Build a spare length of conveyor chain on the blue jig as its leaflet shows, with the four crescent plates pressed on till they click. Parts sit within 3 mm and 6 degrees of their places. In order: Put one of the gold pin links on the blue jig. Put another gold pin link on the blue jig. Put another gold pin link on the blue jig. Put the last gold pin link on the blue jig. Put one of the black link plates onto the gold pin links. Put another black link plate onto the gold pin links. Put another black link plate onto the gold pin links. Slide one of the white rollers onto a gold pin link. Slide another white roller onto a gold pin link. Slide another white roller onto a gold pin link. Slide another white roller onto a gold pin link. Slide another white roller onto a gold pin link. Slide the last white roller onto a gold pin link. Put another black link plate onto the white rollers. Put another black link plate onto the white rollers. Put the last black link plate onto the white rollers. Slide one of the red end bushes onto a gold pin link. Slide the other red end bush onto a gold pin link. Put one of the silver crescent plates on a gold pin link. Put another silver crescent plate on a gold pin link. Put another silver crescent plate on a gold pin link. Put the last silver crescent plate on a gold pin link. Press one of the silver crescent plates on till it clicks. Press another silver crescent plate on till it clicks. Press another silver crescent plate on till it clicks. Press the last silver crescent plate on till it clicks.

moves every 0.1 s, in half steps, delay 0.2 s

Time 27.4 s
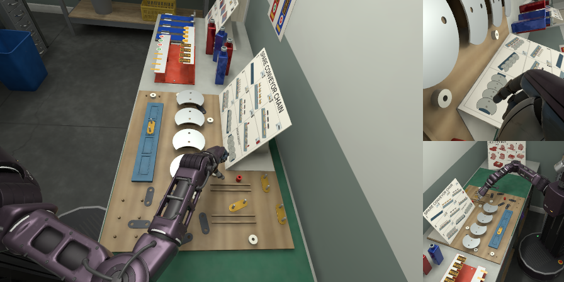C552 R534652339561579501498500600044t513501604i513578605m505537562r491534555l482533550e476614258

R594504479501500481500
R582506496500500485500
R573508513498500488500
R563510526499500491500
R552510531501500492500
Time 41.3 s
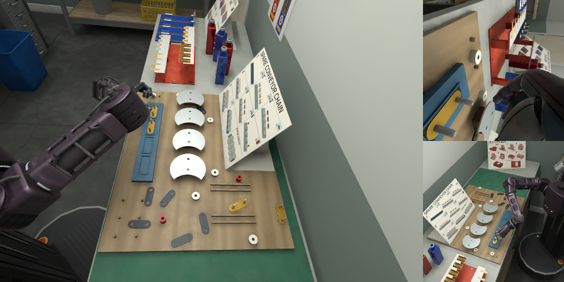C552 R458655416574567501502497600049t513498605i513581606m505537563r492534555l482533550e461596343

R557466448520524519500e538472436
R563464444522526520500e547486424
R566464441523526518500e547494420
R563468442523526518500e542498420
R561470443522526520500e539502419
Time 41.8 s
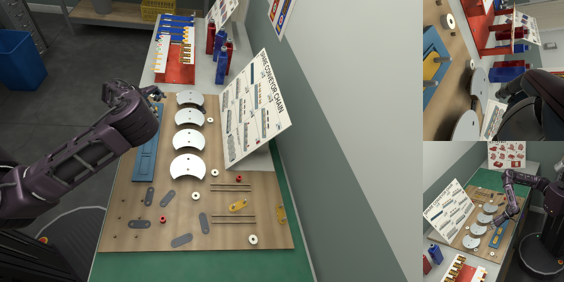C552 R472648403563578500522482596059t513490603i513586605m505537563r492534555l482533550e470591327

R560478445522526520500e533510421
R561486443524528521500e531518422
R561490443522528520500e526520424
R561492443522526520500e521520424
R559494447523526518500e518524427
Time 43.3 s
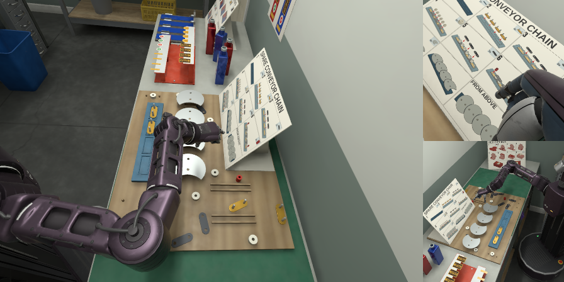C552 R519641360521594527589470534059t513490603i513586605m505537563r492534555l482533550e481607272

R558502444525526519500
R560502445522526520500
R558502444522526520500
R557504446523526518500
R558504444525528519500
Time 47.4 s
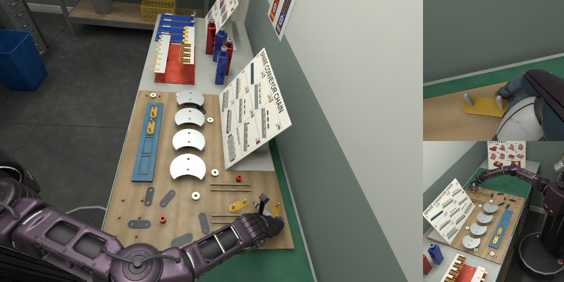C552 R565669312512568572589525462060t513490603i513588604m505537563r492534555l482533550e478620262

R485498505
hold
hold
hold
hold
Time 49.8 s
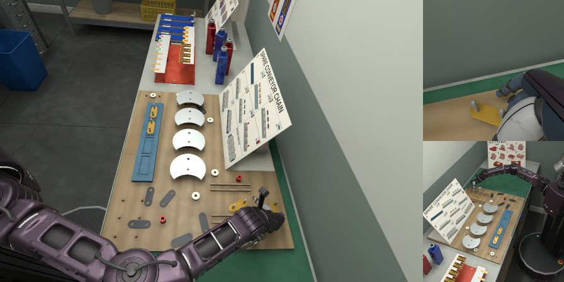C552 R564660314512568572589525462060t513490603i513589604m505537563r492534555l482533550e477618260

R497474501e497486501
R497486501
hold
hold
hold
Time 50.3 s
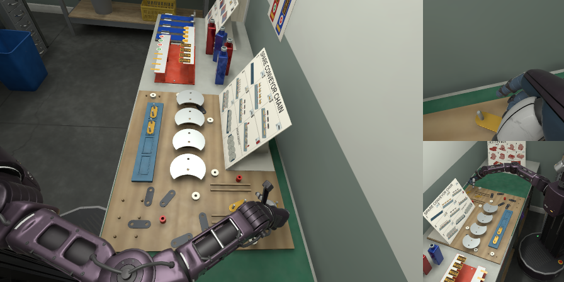C552 R564654314512568572589525462060t513490603i513589604m505537563r492534555l482533550e477616260

R497498501494494498500t500511501i500490501
R499496502489488495500
R500494504482482490500t500507501i500491501
R502494505478478486500
R502492505476476485500t500501500
R502492505473474486500t500502500
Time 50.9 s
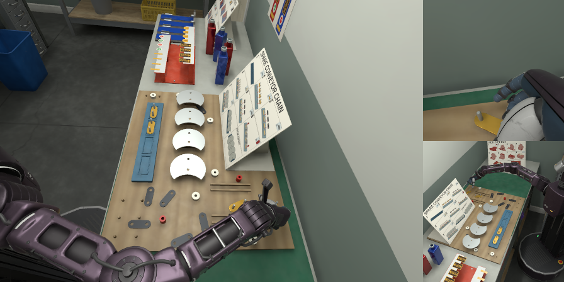C552 R565654314508574566593518468046t513499605i513579605m505537563r492534555l482533550e478616262

R503494503473474486500
R502496505474474485500
R502496505476476485500
R500496504476476485500
R500496504475474487500
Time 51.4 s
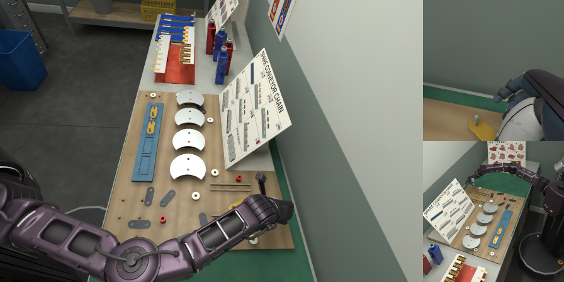C552 R566653314505587549599500489044t513501605i513578605m505537563r492534555l482533550e479615265

R500498504473474486500
R502498505474474485500
R500498504476476485500
R500498504476476485500
R500498504475476487500
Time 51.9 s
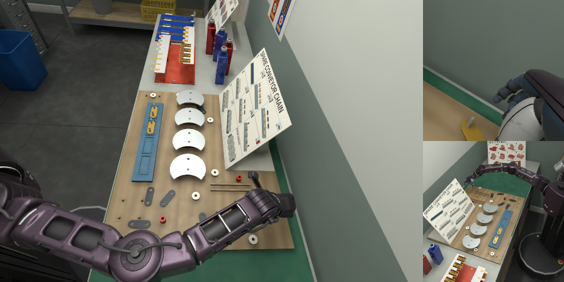C552 R567653315508596527598488516044t513501605i513578605m505537563r492534555l482533550e480614268

R500498504473474486500
R500498504475474487500
R500498504476474485500
R498498504476476485500
R498500504474474485500
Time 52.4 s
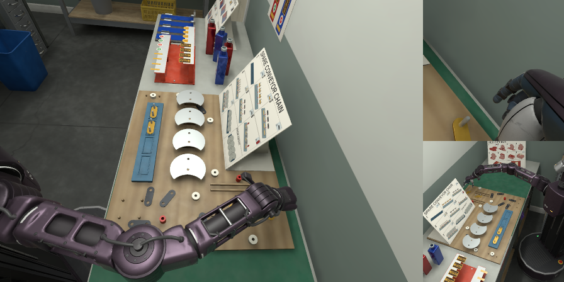C552 R568653315515599509591483538044t513501605i513578605m505537563r492534555l482533550e481614271

R498500504473474486500
R498500504473474486500
R498500504476476485500e499494502
R498500504476476485500
R500500504476476485500
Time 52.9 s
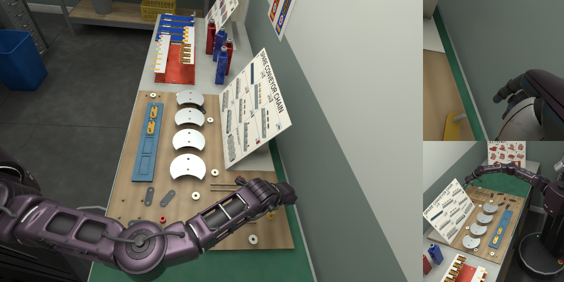C552 R569653315527596491577484562044t513501605i513578605m505537563r492534555l482533550e481613271

R498502504473474486500
R498504504473474486500
R498504504475474487500
R501506503476476485500
R501506503479480487500
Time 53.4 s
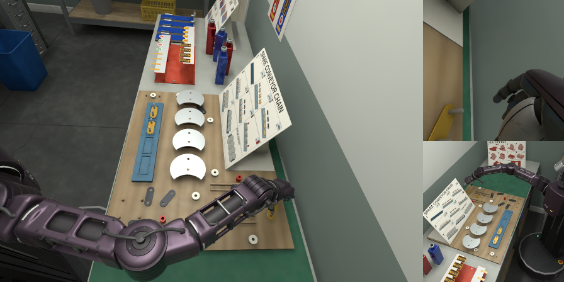C552 R570654316542588477559492580044t513501605i513578605m505537563r492534555l482533550e482613272

R499504502484484491500
hold
R497500501
hold
hold
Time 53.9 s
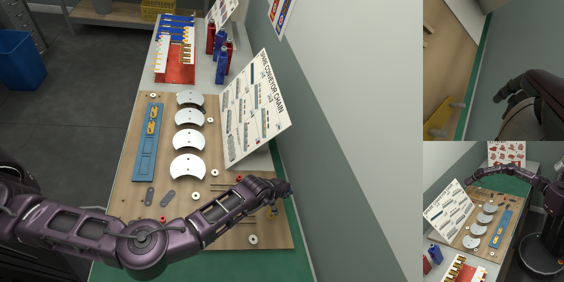C552 R571655316552581472547500588044t513501605i513578605m505537563r492534555l482533550e482614272

R497506501
R496518500
R496528500
R497532501
R497534501
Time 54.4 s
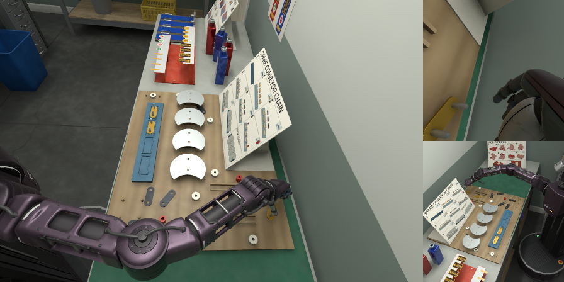C552 R571659316552581473547500588044t513501605i513578605m505537563r492534555l482533550e482615272

R497532501
R496528498
R497524501
R497518501
R497514501
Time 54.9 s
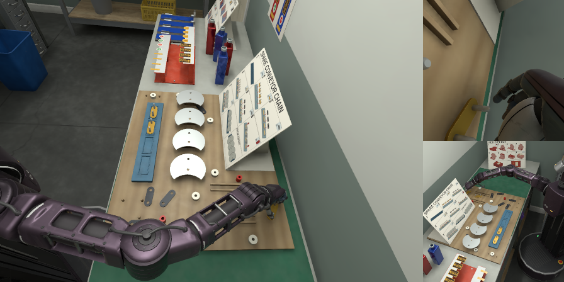C552 R571667316552581472547500588044t513501605i513578605m505537563r492534555l482533550e482618274

hold
hold
hold
hold
hold
R496498498
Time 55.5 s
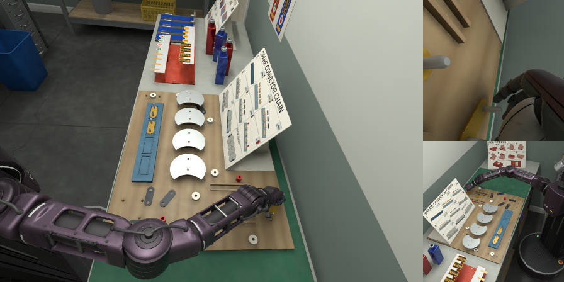C552 R571669316552581473547500588044t513501605i513578605m505537563r492534555l482533550e482618274

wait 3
Rt500504500i500495500
hold
Ri500495500
Rt500503500i500495500
Rt500503500i500495500
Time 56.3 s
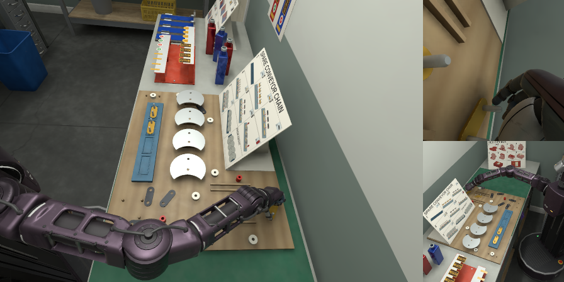C552 R571669316552581473547500588038t513504605i513573605m505537563r492534555l482533550e482618274

Rt500503500i500495500
Rt500503500i500495500
Rt500499500i499500500
Rt500503500i500496500m500500499
Rt500507500i500493500m500500497r500500498l500500498
hold
Rt500508499i500492499m500500497r500500497l501500498
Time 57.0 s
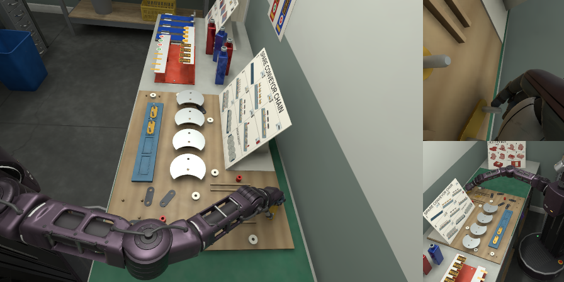C552 R571669316552581473547500588033t513507605i513568605m505537561r492534555l482533550e482618274

Rt500508500i501492499m500500497l501500498
Rr500500498
Rm500500497r500500498l500500498
R497494501r500500498l500500498
R497488501
R497478501t500509499m500501498r499501498l500501498
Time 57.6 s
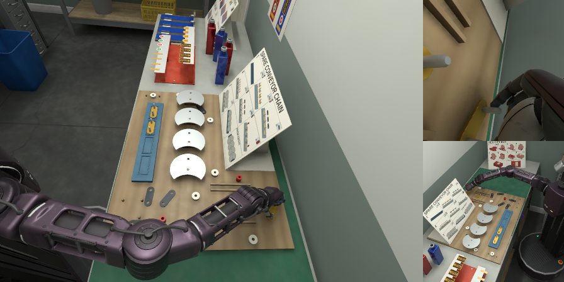C552 R571669316552581472547500588032t513507605i513567605m505537556r492534551l482533546e482618274

R496468500
R496456500e499480497
R496446500
R489444506
R473448512498498499500
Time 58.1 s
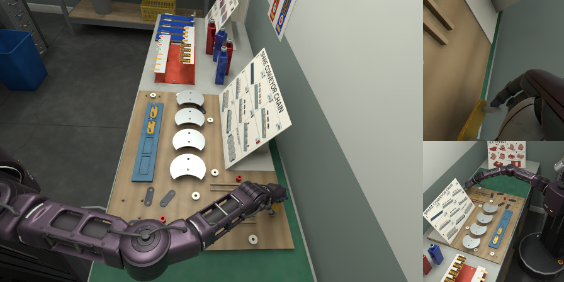C552 R571660316552581473547499588033t513507604i513567605m505538554r491535549l482534544e482615273

R451458525498494499500
R426470536500490500500
R408480544500488500500
R399484549499486502500
R396488552499486502500
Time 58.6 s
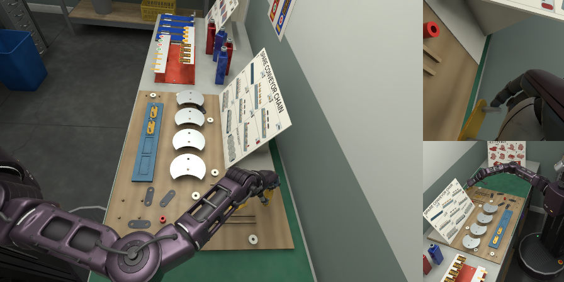C552 R557651323554580475542500591032t513507604i513567605m505538554r491535549l482534544e479613264

R395494553499486502500
R395498553502486501500
R395498553501484503500
R395498553499484502500e500490504
R393500553499484502500
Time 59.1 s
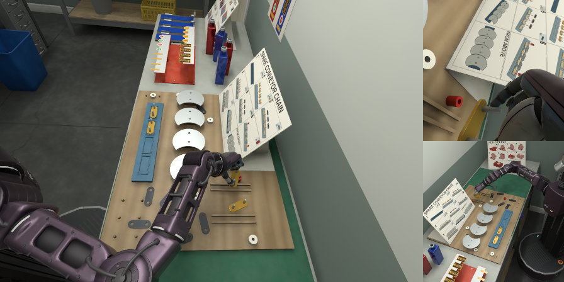C552 R531649337557581483530500595032t513507604i513567605m505538554r491535549l482534544e477614259

R392500554499484502500
R395502553499484502500
R395502553499484502500
R395502553500484500500e513476542
R395502553500486500500
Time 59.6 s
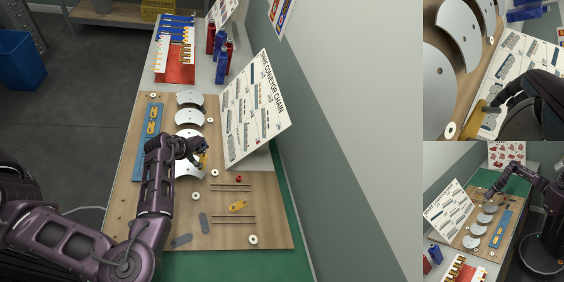C552 R501649352558581491515500599032t513507604i513567605m505538554r491535549l482534544e479611265

R396500552499486502500
R398502550499484502500
R405504549502486501500
R414506544502488501500
R421508538499490502500e497468575
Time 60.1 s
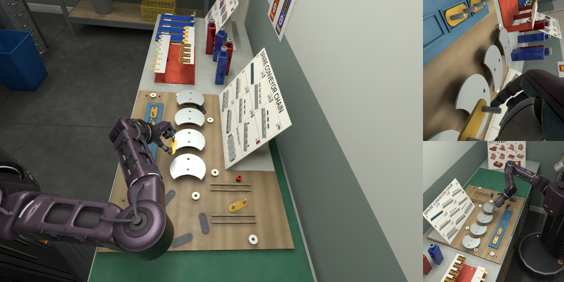C552 R478649364559581498503500600032t513507604i513567605m505538554r491535549l482534544e482605283

R430510533499492502500e489454573
R435510531500494500500e482448573
R445514527500496500500e481458566
R459522520500496500500e484476554
R475530513
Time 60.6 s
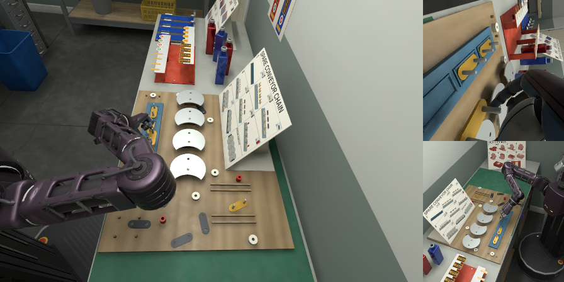C552 R460653374559581502497500600032t513507604i513567605m505538554r491535549l482534544e480594302

R487540505
R496540500
R498534499
R498522499
hold
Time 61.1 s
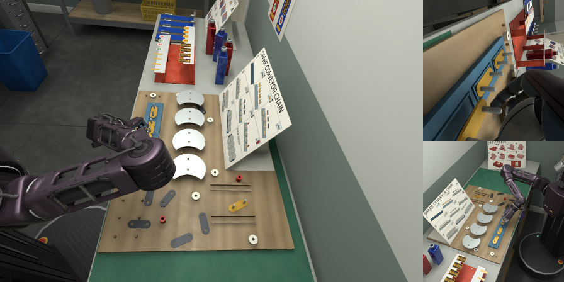C552 R458662375558581502496500600032t513507604i513567605m505538554r491535549l482534544e480598309

hold
hold
R498500499497500507500
R499502497495502513500
R500502496496502516500
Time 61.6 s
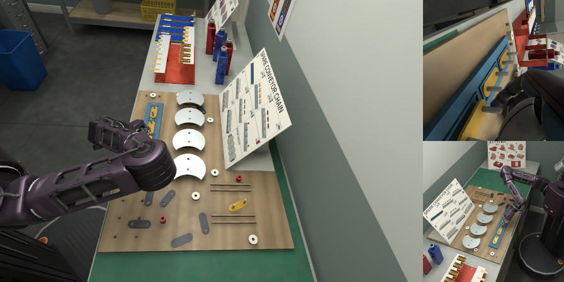C552 R458663375556583501496501600032t513507604i513567605m505538554r491535549l482534544e480599309

R500504496496502514500
R501504498496500509500
R499504502498500504500
hold
R499500502501500498500
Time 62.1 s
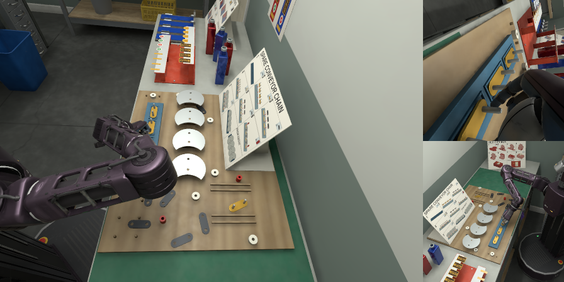C552 R458665374549587499497503600032t513507604i513567605m505538554r491535549l482534544e481600306

R499500502503500493500
R497502501505500489500e496498514
R496504500504500484500
R494502500505500483500
R494502500505500489500
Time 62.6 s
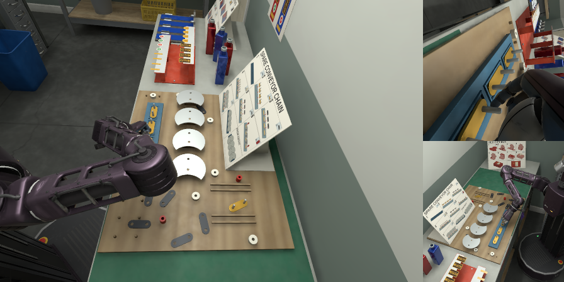C552 R458665374555584501497501600033t512507604i513567605m505538554r491535549l482534544e480600308

R494502500502500494500
hold
R497500501501500498500
hold
hold
